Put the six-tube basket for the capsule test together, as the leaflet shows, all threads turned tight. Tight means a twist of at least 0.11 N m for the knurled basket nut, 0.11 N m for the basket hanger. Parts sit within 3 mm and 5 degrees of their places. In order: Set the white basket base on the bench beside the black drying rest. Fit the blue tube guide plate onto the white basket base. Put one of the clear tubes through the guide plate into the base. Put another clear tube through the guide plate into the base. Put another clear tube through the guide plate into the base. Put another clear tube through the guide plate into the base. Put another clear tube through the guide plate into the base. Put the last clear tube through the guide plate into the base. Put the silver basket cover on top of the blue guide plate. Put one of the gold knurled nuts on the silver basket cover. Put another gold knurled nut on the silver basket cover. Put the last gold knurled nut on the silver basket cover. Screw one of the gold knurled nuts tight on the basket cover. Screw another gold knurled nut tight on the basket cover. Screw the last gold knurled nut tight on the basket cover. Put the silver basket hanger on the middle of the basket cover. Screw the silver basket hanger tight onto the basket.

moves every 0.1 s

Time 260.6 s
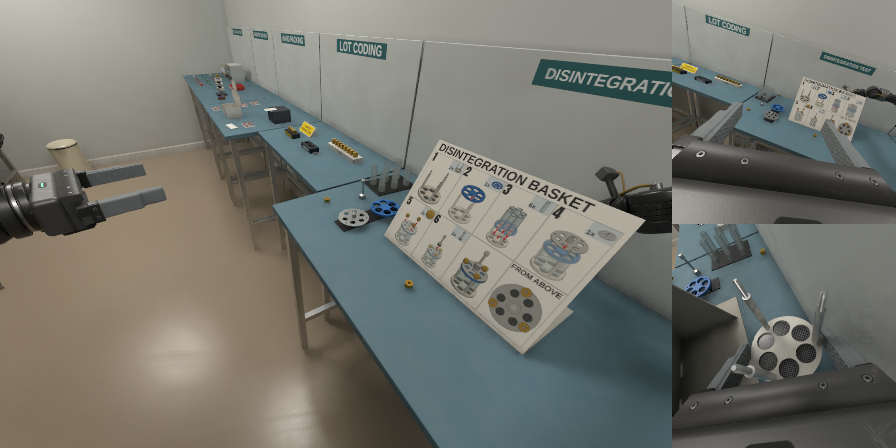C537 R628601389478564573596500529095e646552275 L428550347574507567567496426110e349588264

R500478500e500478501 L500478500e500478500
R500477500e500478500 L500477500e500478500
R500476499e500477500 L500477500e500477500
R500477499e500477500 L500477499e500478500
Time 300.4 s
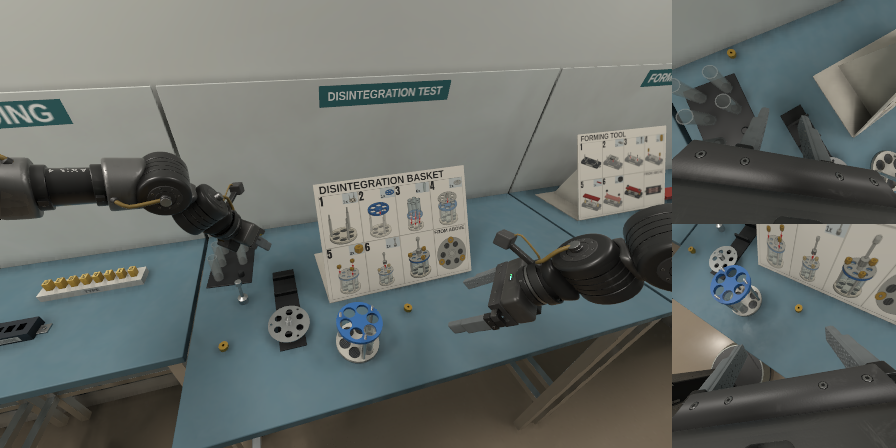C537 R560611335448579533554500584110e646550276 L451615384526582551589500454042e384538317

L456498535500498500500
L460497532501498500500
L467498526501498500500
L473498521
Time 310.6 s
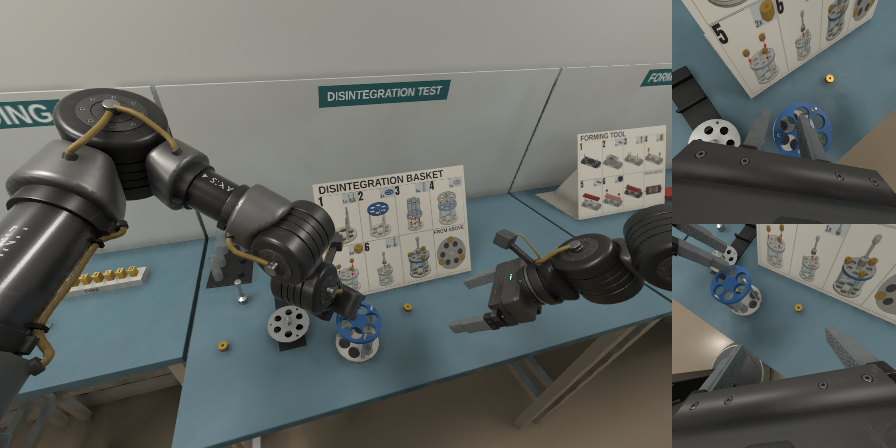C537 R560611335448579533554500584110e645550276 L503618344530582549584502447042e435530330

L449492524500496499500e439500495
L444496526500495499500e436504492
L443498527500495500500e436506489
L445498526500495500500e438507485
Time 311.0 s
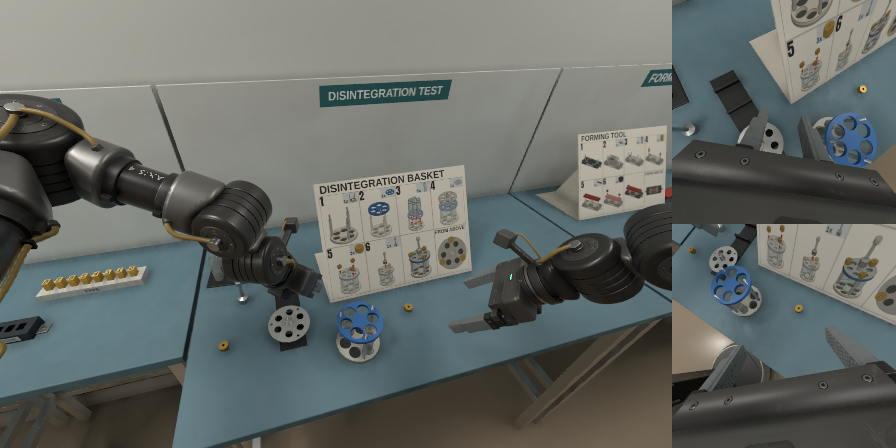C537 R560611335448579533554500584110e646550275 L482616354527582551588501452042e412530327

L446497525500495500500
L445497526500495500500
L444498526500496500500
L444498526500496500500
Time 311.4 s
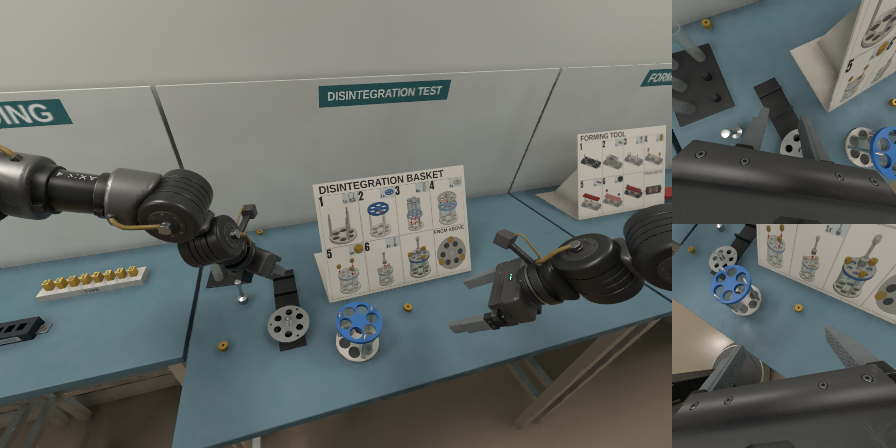C537 R560611335448579533554500584110e646550276 L461615365524582552590501457042e390534319

L445498526500495500500e458508475
L445497526500495500500e464505475
L445497526500495500500e468505476
L446497526500495500500e472507478
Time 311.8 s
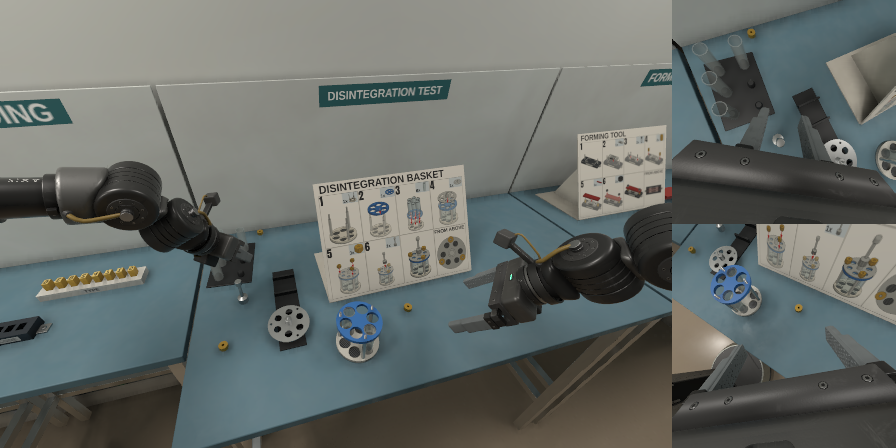C537 R560611335448579533554500584110e646550276 L439614375521582554593500463042e375537310

L448497525501495500500e477507481
L453498522501496500500e482505484
L461498518500497500500e487504488
L470498514500497500500e492502492
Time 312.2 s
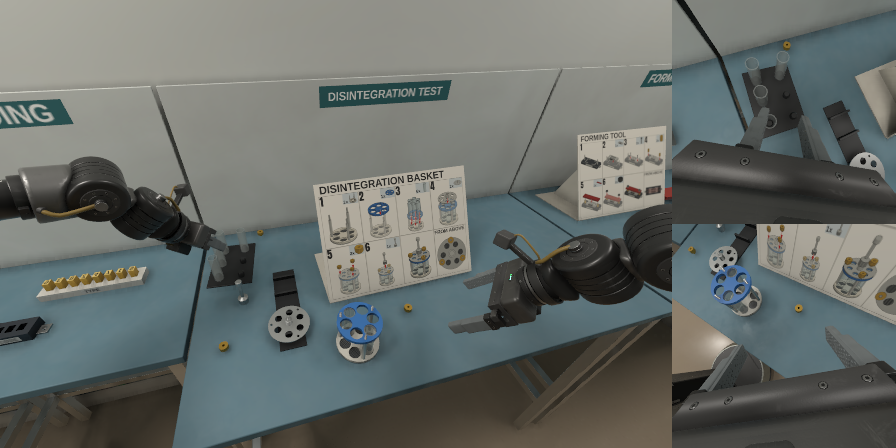C537 R560611335448579533554500584110e646550276 L422614383519582555595500468042e368540303

L484499508
hold
hold
hold
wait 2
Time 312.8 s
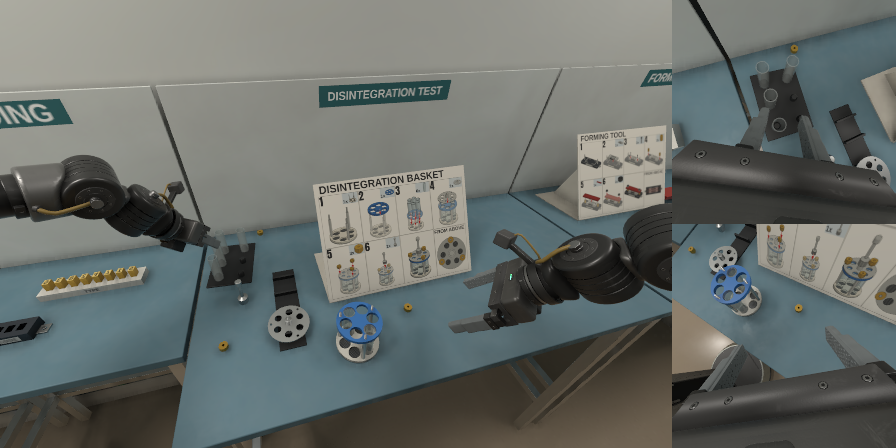C537 R560611335448579533554500584110e646550276 L419613384518581555595500469042e366540302

hold
L501500500
hold
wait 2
L499505499
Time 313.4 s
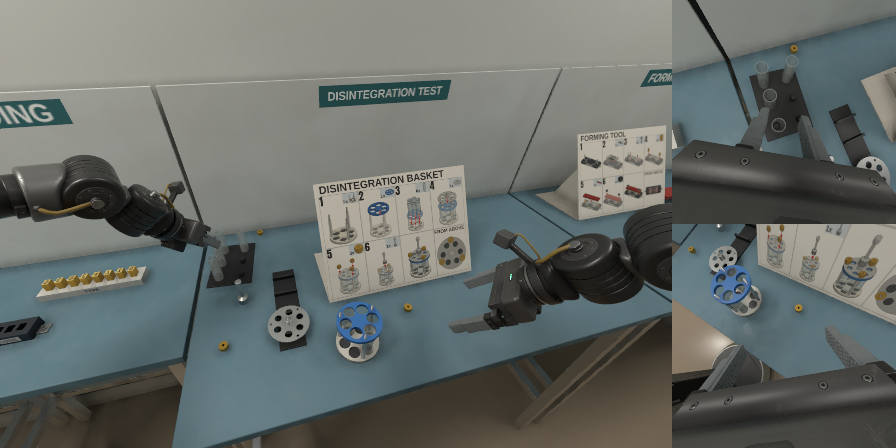C537 R560611335448579533554500584110e646550276 L419613384518581555595500469042e367540302

L499512499
L499521499
L499527499
L499524499
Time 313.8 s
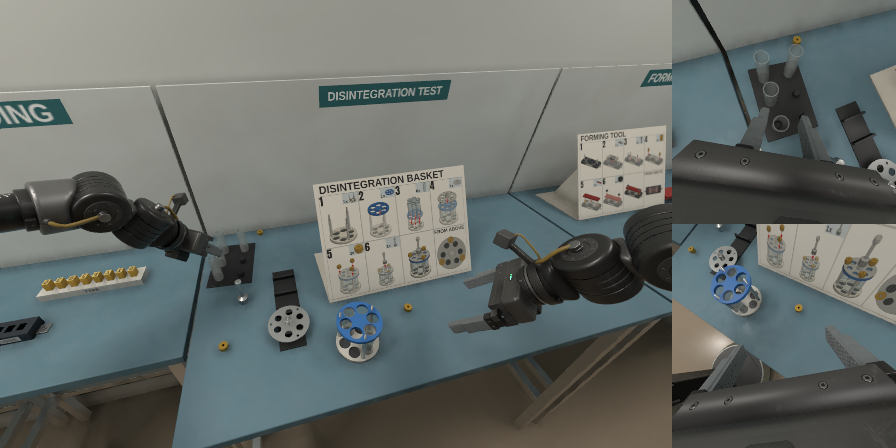C537 R560611335448579533554500584110e646550276 L419622384518582555595500469042e366543303

L499516499
hold
L500502500
hold
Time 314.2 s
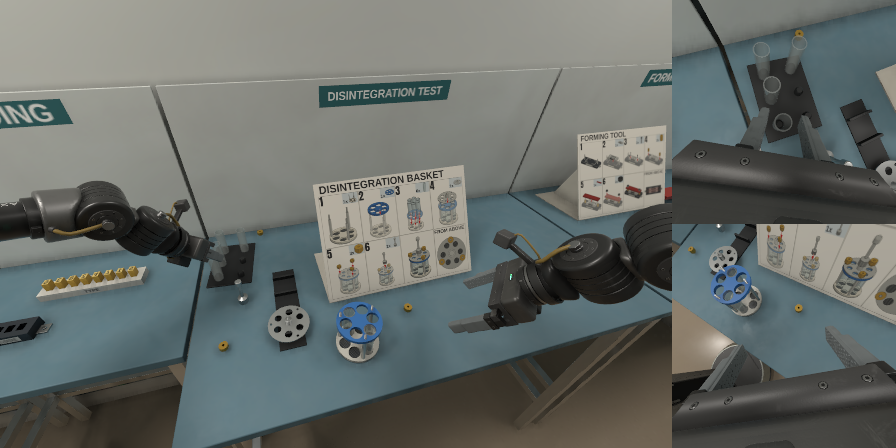C537 R560611335448579533554500584110e646550276 L419625384518581555595500469042e366546304

L501500500500500500460
L500500500500500500460
L500499500500500500460
L500499500500500500465
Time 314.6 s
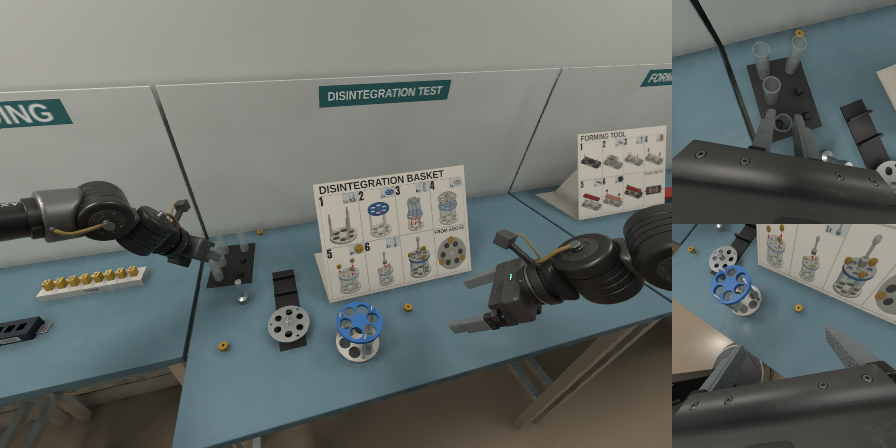C537 R560611335448579533554500584110e646550276 L419625384518581555595500469024e366546304

hold
hold
L500500500
L500501500
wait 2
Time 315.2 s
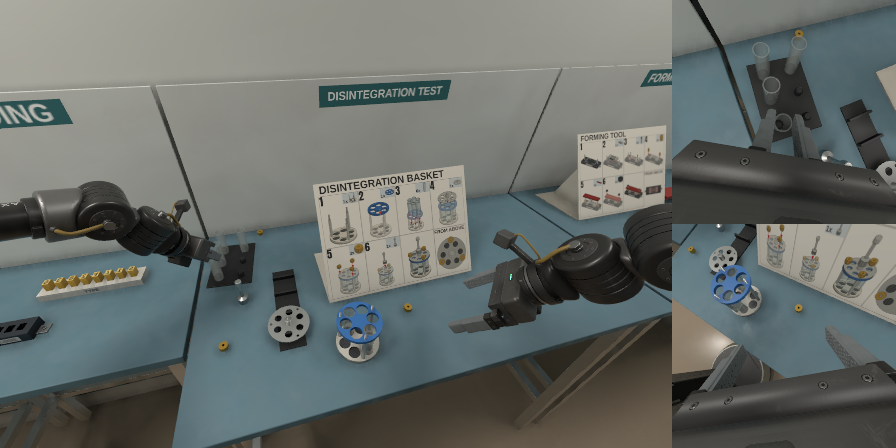C537 R560611335448579533554500584110e646550276 L419625384518581555595500469024e366546304

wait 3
L499501499
hold
hold
L499493500
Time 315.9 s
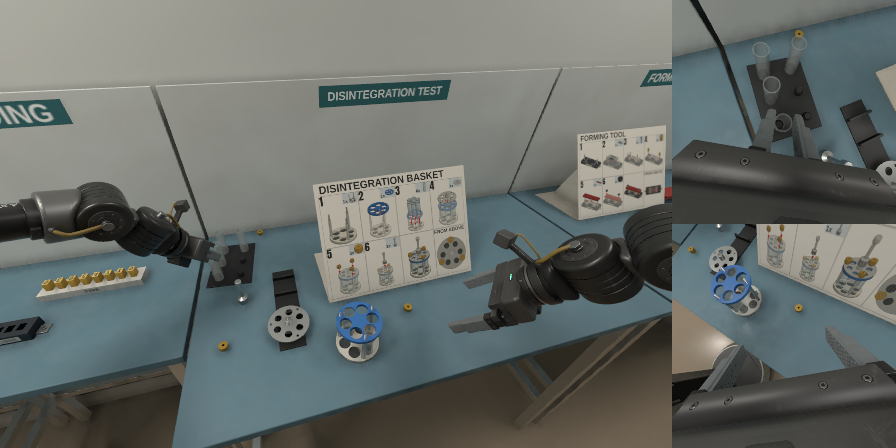C537 R560611335448579533554500584110e646550276 L419625384518581556595500469024e366546303

L501482500
L508465498e502479498
L517457493499501500500e506473500
L532463486498501501500
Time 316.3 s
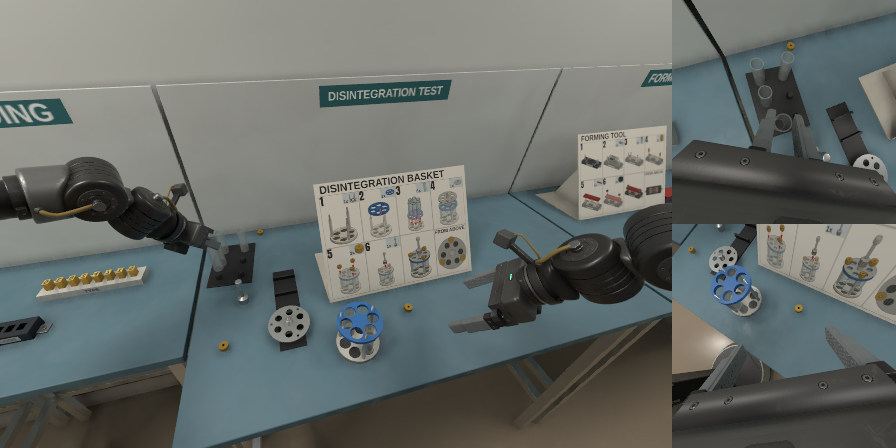C537 R560611335448579533554500584110e646550276 L423612382518582555595500468024e367539303

L546477481497502501500
L555488479497502501500
L557493478497502501500
L557495477497502501500e538481524
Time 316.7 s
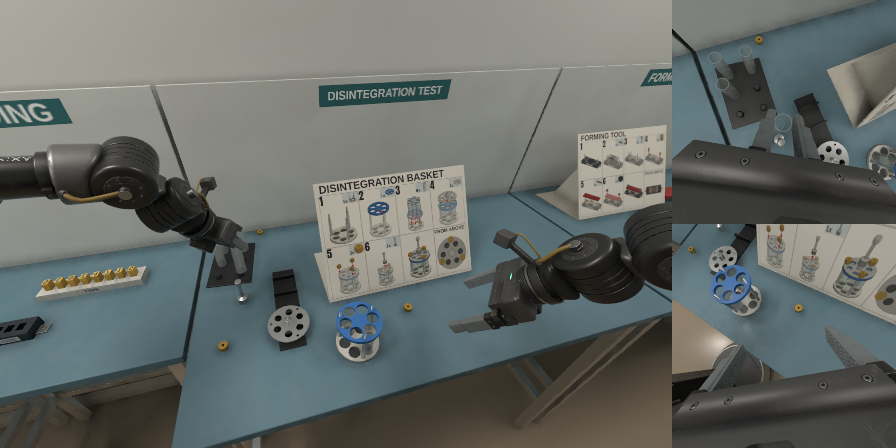C537 R560611335448579533554500584110e646549275 L443607374518584551594500466024e377532310

L556494476497502501500e544479524
L556494476496502501500
L557494476496502501500
L557495477497503501500
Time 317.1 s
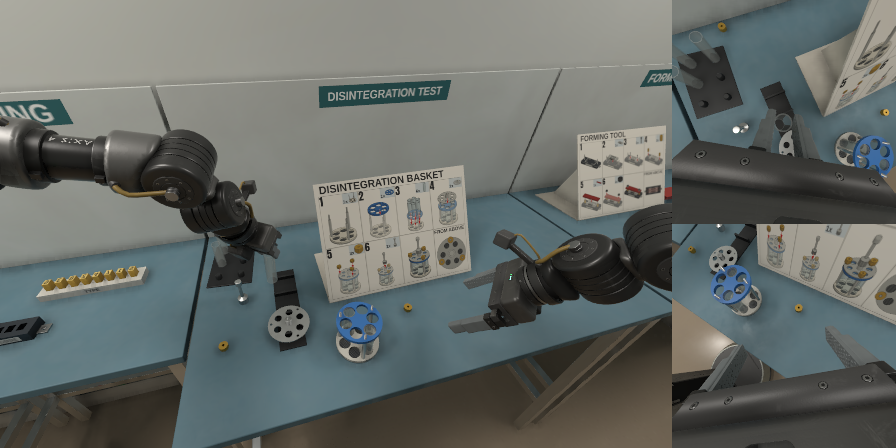C537 R560611335448579533554500584110e646550276 L465605365518586547593500464024e394525319

L557494477497503501500
L557493477497502501500e557483513
L557493476497502501500e559483509
L557493476497502501500e559485506
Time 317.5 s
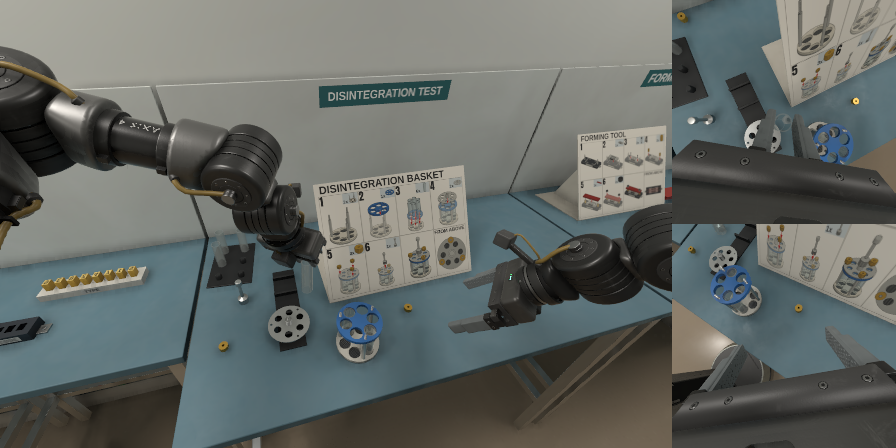C537 R560611335448579533554500584110e646550276 L487602356518588543592500461024e416519324

L556494476497502501500e558489503
L556494477497502501500e558491500
L555495477497503501500e556493497
L555497477497503501500
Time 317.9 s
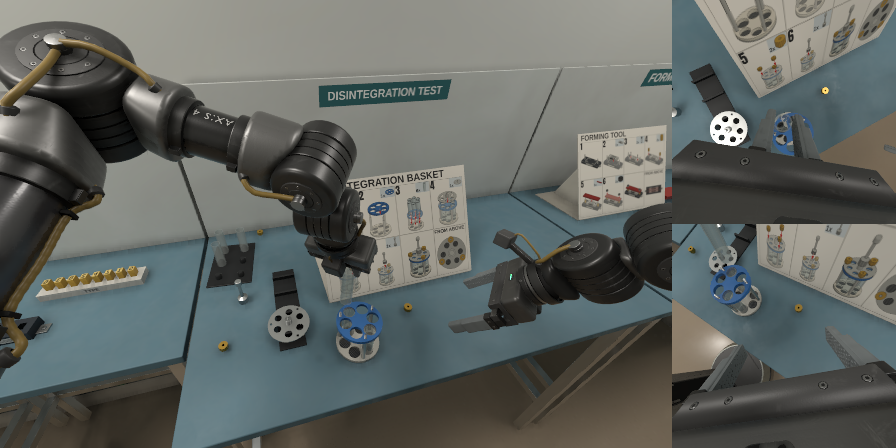C537 R560611335448579533554500584110e646550276 L509600346518590539591500458024e438515324

L550500479497502501500
L534509486
L516515494
L502513499
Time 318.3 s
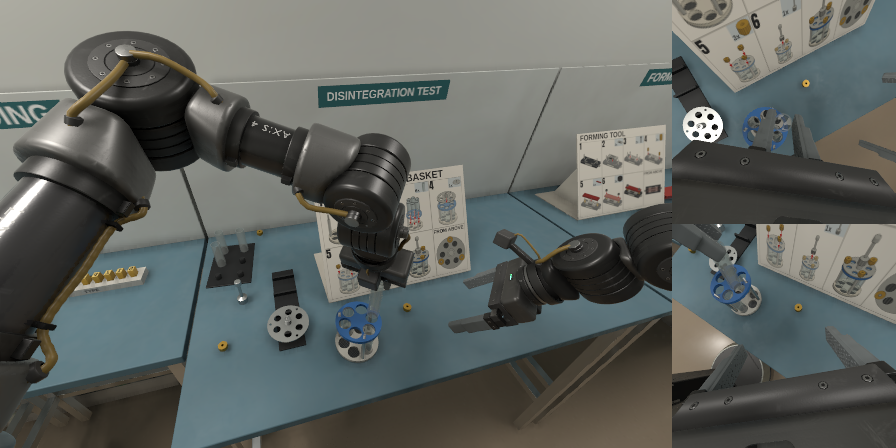C537 R560611335448579533554500584110e645550276 L520603342517591537590500457024e452517323

L499506500
hold
hold
hold
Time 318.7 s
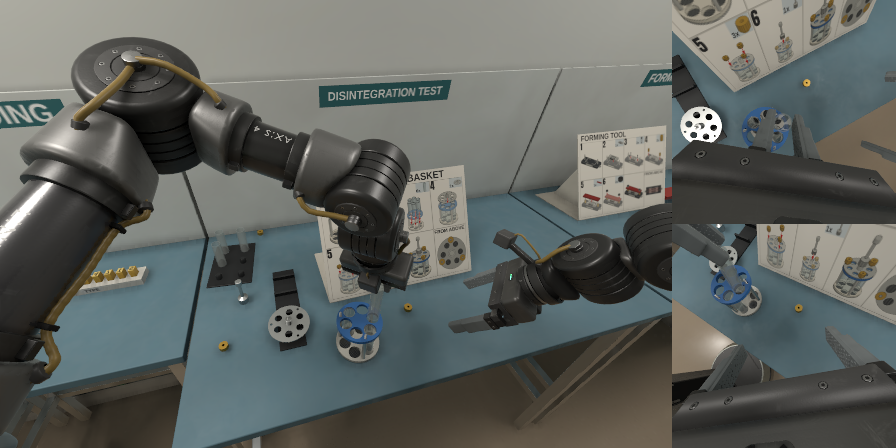C537 R560611335448579533554500584110e646550276 L521605342518591537590500457024e453518324

hold
hold
L499502500
L499504500
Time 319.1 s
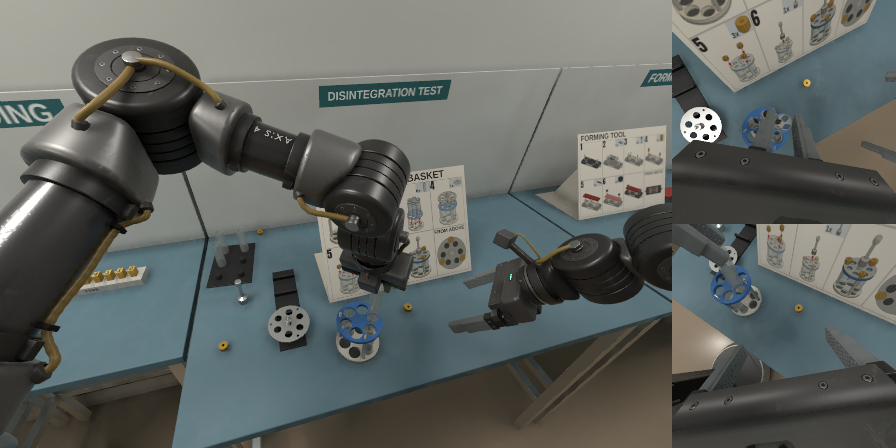C537 R560611335448579533554500584110e646550276 L521605342518591537590500457024e453518324

L500505501
L501503502
L501502501
L500502500
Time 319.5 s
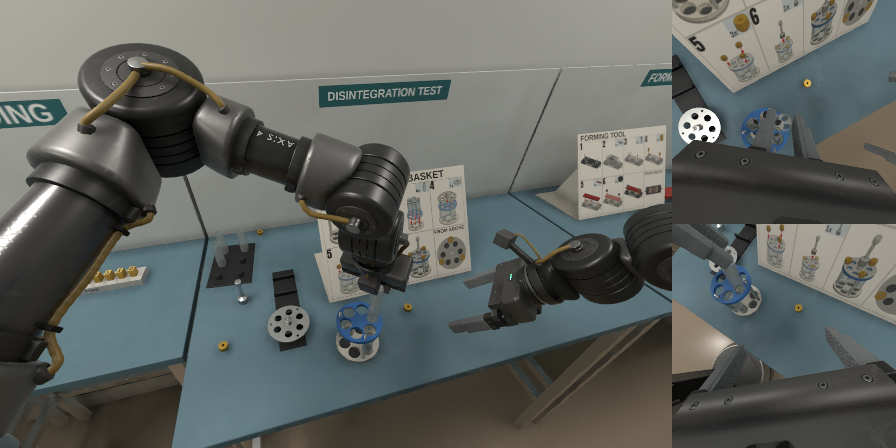C537 R560611335448579533554500584110e646550276 L521606342518591537590500457024e454519324

L499504499
L499504499
L499503499
hold
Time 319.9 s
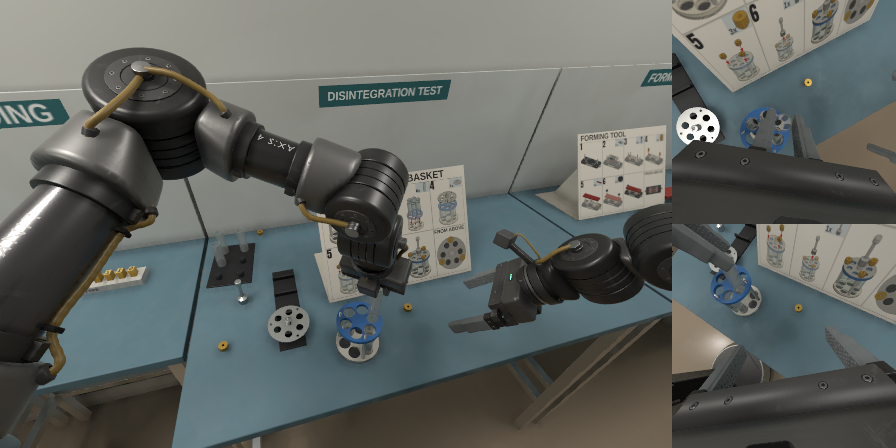C537 R560611335448579533554500584110e646550276 L521608342518591537590500457024e454520324

hold
L500500500
hold
L500501499501500499500
L498502496505500498500
L496505494509500496500
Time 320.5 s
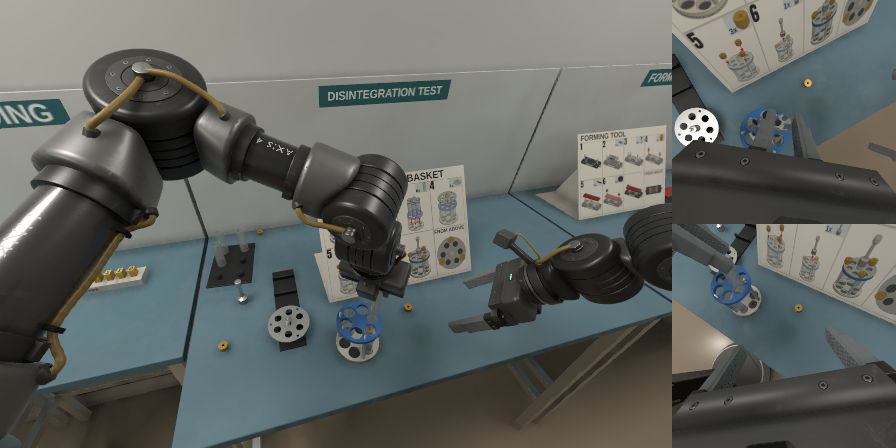C537 R560611335448579533554500584110e646550275 L521608341519589540590500457024e454520324

L496511493511500495500
L496516493510500495500
L498520494508500497500
L498522497505500498500
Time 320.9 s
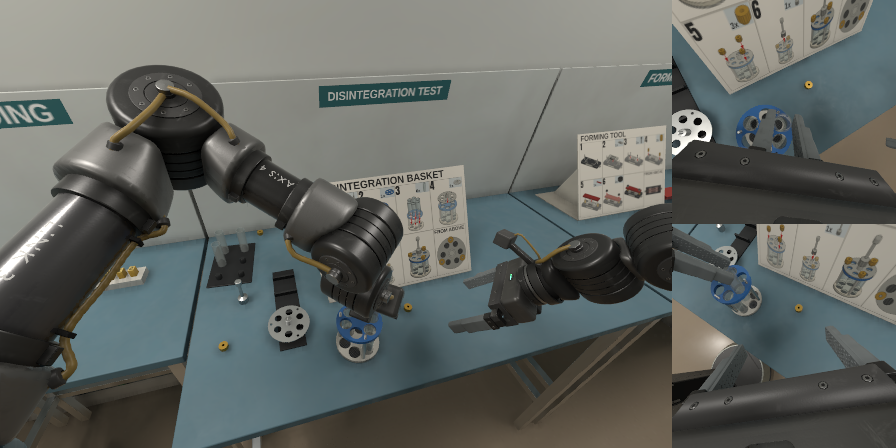C537 R560611335448579533554500584110e646550276 L519615339524583551590500457024e456524326

L499521498e509514502
L499517500501500500500
L500512500
L500507500
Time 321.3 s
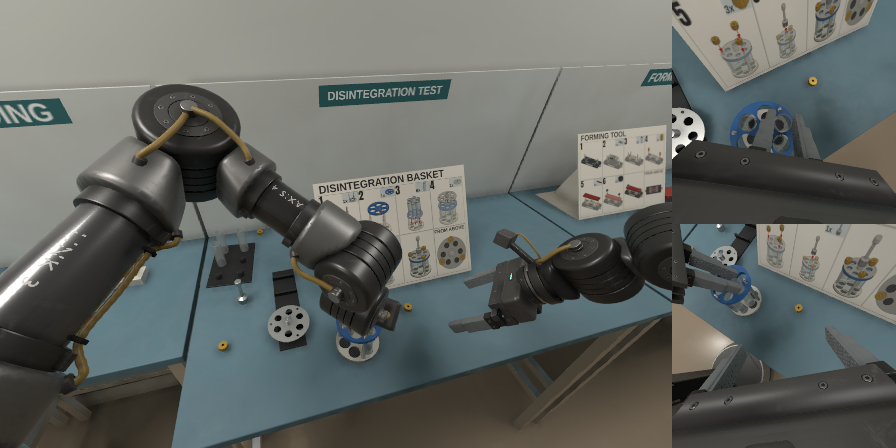C537 R560611335448579533554500584110e646549276 L519621339524582552590500457024e459528326

hold
hold
hold
L500502500
L501503500
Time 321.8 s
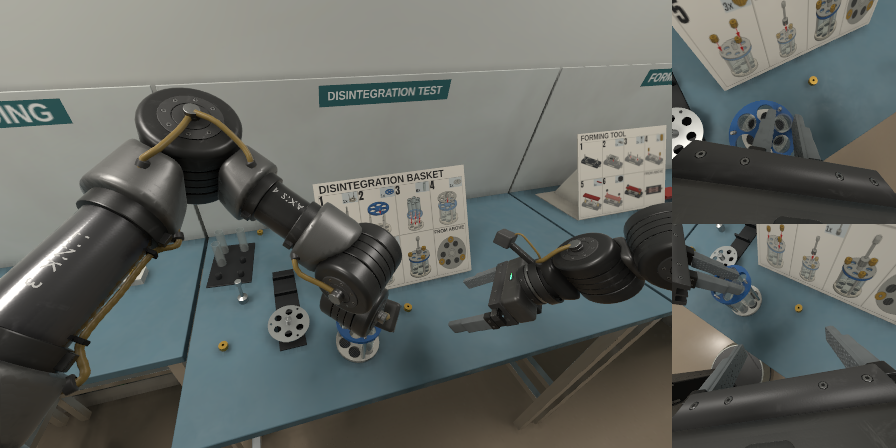C537 R560611335448579533554500584110e646549276 L519622339524582552590500457024e459529327

L501504500
L501503500500500500510
L500502500500500500508
hold
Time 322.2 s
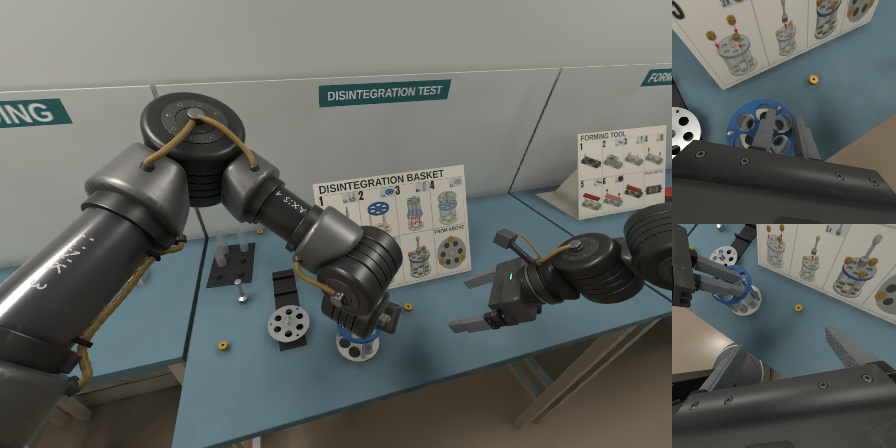C537 R560611335448579533554500584110e646549276 L520623339524582552590500457031e459530327

hold
hold
hold
L499492500
L496485503500500500510
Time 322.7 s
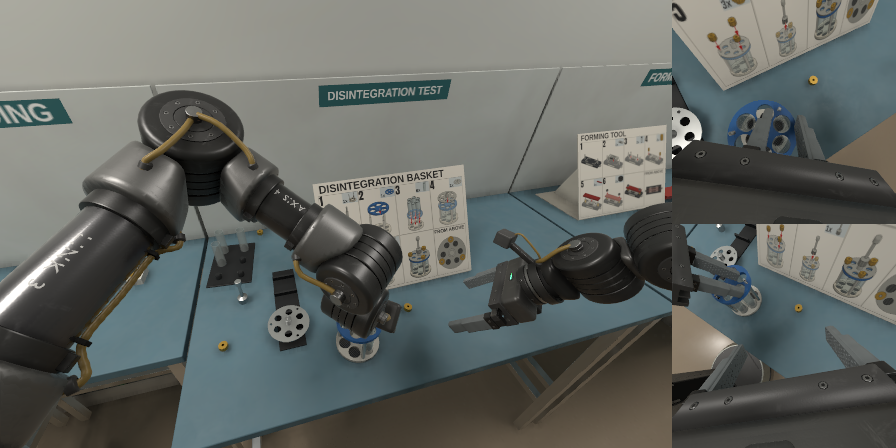C537 R560611335448579533554500584110e646549276 L519622339524582552590500457032e459530327

L484483513
L470487525
L458492534
L454496537e439502506
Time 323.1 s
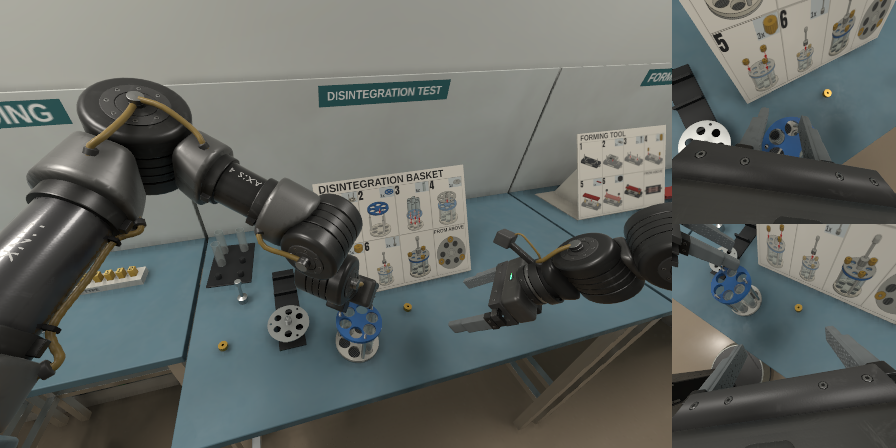C537 R560611335448579533554500584110e646550276 L508617349524582552590501457042e444527329

L453498538e438505503
L455498538e440506499
L455498537e442508496
L455498537e446508493
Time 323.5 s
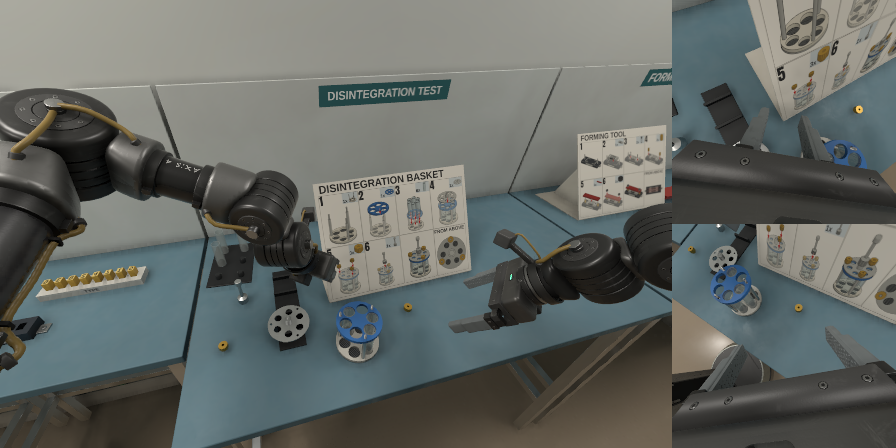C537 R560611335448579533554500584110e646550276 L492616362524582552590500457042e421529329

L454498537e450508491
L454499537e456508490
L455498537e460507489
L455497538e463507488
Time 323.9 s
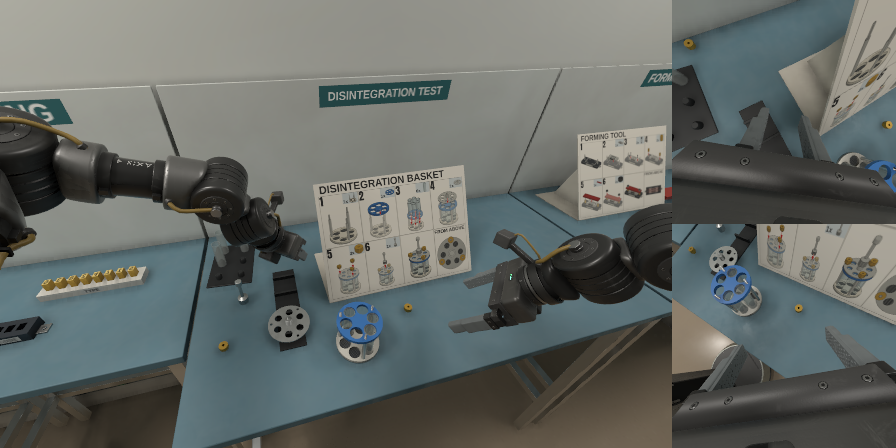C537 R560611335448579533554500584110e646550276 L475616376525582552590500457042e404533325

L455497538e468506488
L454498537e474508490
L455498537501500500500e478507491
L455498537e482506492
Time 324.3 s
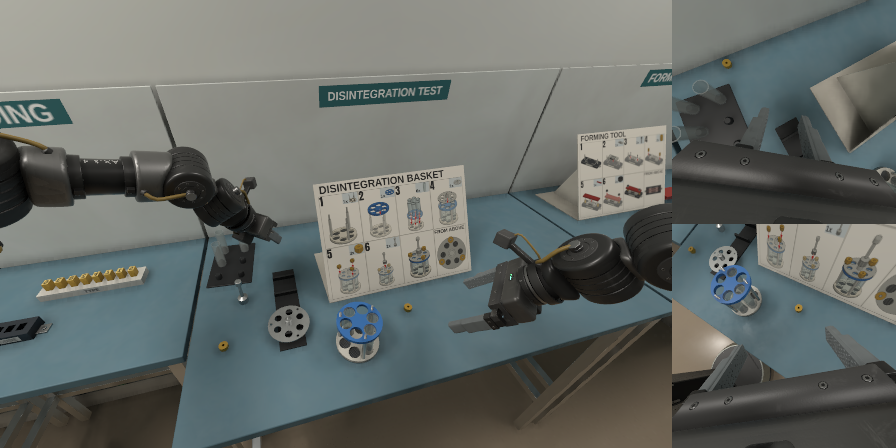C537 R560611335448579533554500584110e646550276 L455615393525582552590500457042e393536321

L455498537e488506495
L456498536e492507497
L459498534e496506499
L462498531e500505501
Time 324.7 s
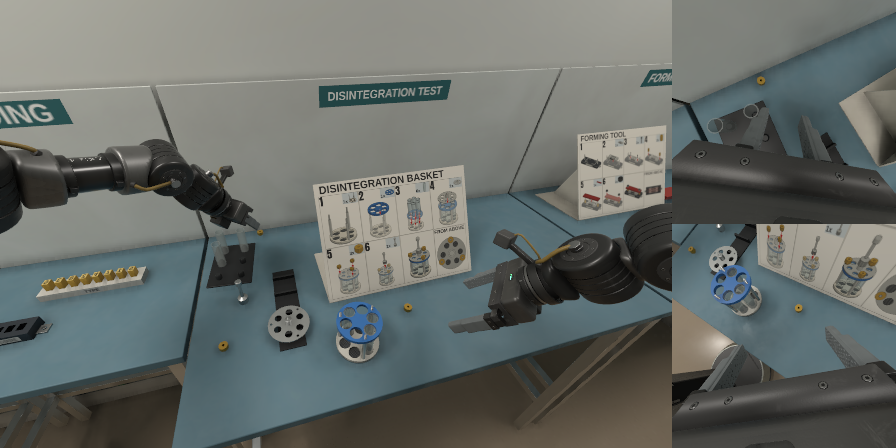C537 R560611335448579533554500584110e646550276 L438614407525582552590500457042e389538320

L468498526
L475498521
L486499512
hold
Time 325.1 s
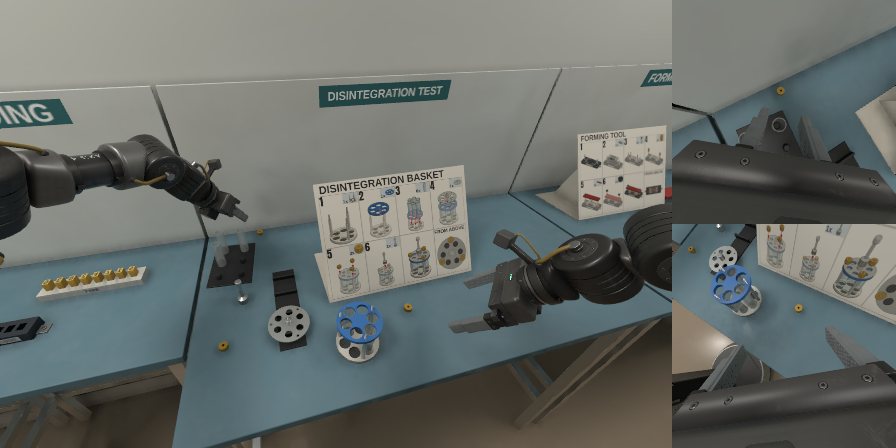C537 R560611335448579533554500584110e646550276 L429613414525582552590500457042e391540321

hold
L500499500
hold
hold
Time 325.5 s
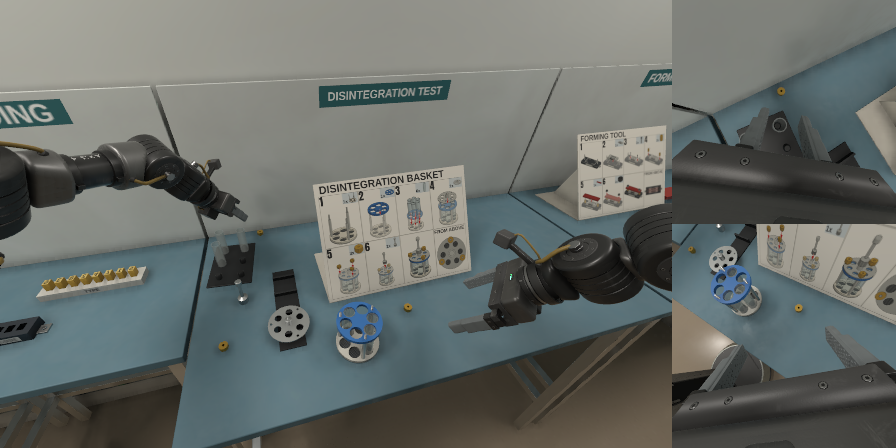C537 R560611335448579533554500584110e646550276 L429613414525581552590501457042e391540321

L500506499
L500512499
L499522499500500499500
L498526500
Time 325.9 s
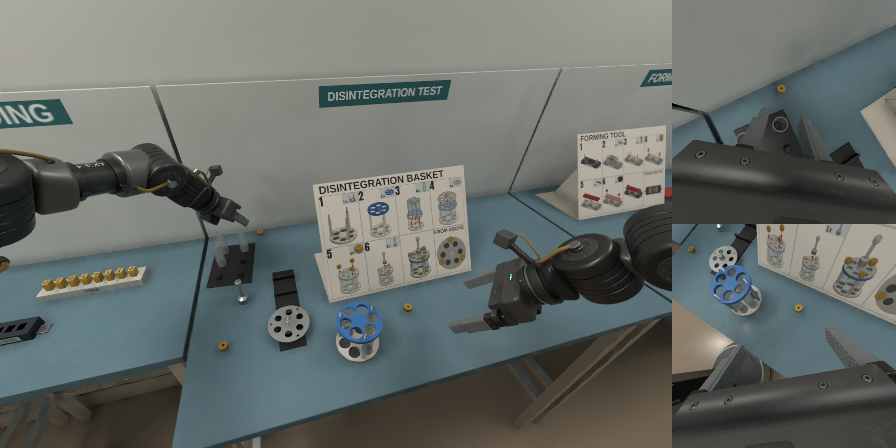C537 R560611335448579533554500584110e646550276 L429619414525581552590500457042e390542321

L498524499
L499515500
L500507500
hold
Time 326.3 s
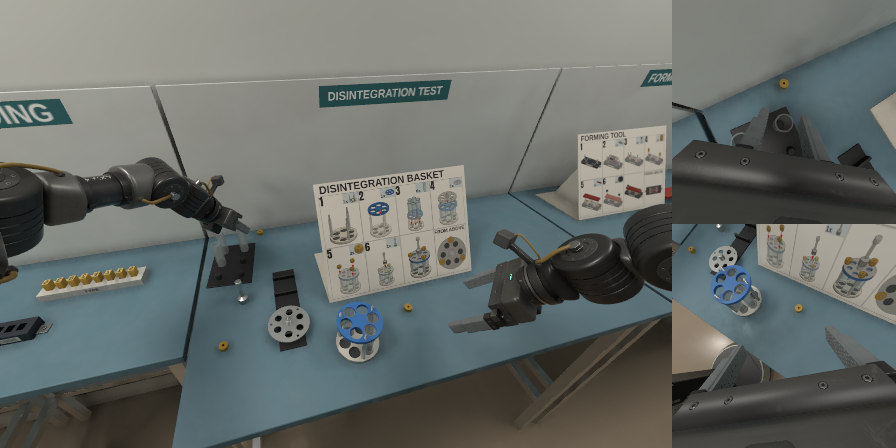C537 R560611335448579533554500584110e646550276 L429625414525581553590500457042e390547322

hold
L500500499500500500460
L500500499500500500460
L500500500500500500461
